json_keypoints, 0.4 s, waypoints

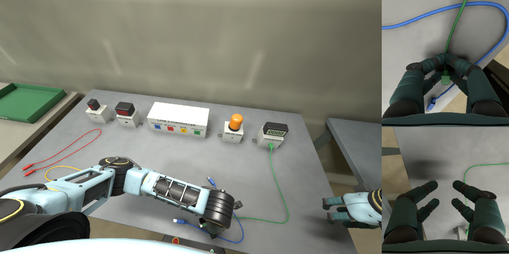R 284 -390 141, 0 0 -100, 0 100 0, 24, tips 19 -20 131, 19 20 131, -19 19 131, -19 -19 131. L 217 -45 15, 2 -3 -100, -86 -52 0, 0, tips 19 3 131, 19 -6 132, -19 -12 130, -19 14 130. Base. Head 12 50. Camera 127 13 637, 62 13 -77, 20 -98 0
{"right": {"points": [284.0, -390.1, 260.6, 284.4, -412.3, 140.6, 284.3, -368.4, 140.5], "thumb": [18.6, -20.0, 131.0], "index": [18.6, 20.0, 131.0], "middle": [-18.6, 19.2, 131.1], "ring": [-18.6, -19.4, 131.0]}, "left": {"points": [214.7, -41.1, 135.0, 208.7, -50.3, 15.0, 225.8, -40.0, 15.1], "thumb": [18.8, 3.3, 130.7], "index": [18.6, -5.9, 131.8], "middle": [-18.6, -12.2, 129.9], "ring": [-18.6, 13.6, 130.0]}, "base": [0.0, 0.0, 0.000], "head": [0.202, 0.880]}

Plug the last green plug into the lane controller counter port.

{"right": {"points": [283.8, -390.2, 260.5, 284.4, -412.3, 140.5, 284.3, -368.4, 140.5], "thumb": [18.6, -20.1, 131.0], "index": [18.6, 20.1, 131.0], "middle": [-18.6, 18.9, 130.9], "ring": [-18.6, -18.9, 130.8]}, "left": {"points": [214.8, -41.1, 134.2, 199.3, -56.0, 14.3, 235.1, -34.3, 14.3], "thumb": [18.8, 20.0, 130.8], "index": [18.6, -18.7, 130.9], "middle": [-18.6, 33.5, 87.9], "ring": [-18.6, -32.9, 88.1]}, "base": [0.1, 0.0, 0.000], "head": [0.200, 0.880]}
